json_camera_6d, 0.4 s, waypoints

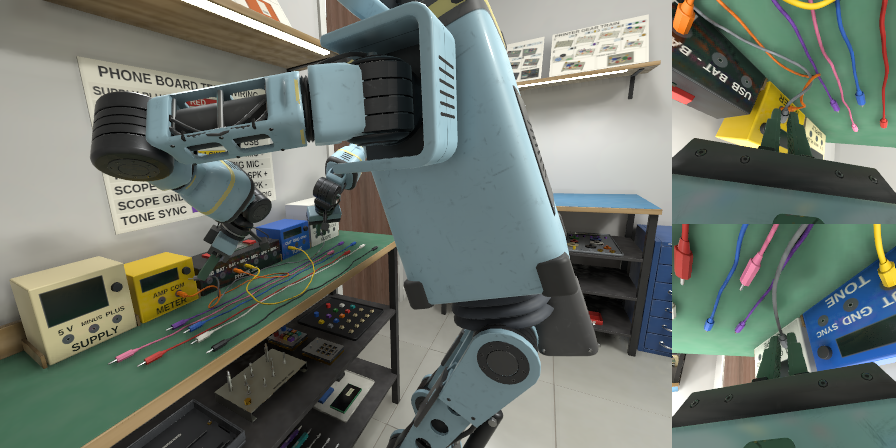R -54 28 1140, -13 63 76, -96 12 -26, 11. L -317 118 756, -58 80 15, 17 30 -94, 11. Base. Camera 1143, -6 -97 -22
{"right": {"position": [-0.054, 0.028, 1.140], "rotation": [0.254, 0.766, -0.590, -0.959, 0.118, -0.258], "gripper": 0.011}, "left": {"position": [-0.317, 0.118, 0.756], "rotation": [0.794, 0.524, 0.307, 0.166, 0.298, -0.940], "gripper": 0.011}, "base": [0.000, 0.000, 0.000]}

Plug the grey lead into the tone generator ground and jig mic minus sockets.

{"right": {"position": [-0.079, 0.028, 1.101], "rotation": [0.541, 0.718, -0.437, -0.756, 0.188, -0.627], "gripper": 0.000}, "left": {"position": [-0.245, 0.090, 0.857], "rotation": [0.785, 0.616, -0.065, -0.284, 0.265, -0.921], "gripper": 0.000}, "base": [0.000, 0.000, 0.000]}
